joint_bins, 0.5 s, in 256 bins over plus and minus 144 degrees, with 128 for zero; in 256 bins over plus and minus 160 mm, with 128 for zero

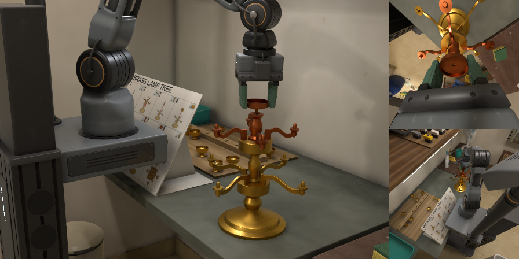R joints 61 14 108 1 58 58, 262 -360 301, 1 1 -100, 87 -49 0, 52. Torso joints 575. Base. Camera -419 -1150 533, 53 80 -28, 84 -55 1

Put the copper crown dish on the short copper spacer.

128 129 129 128 127 128 113 128 128 128 128
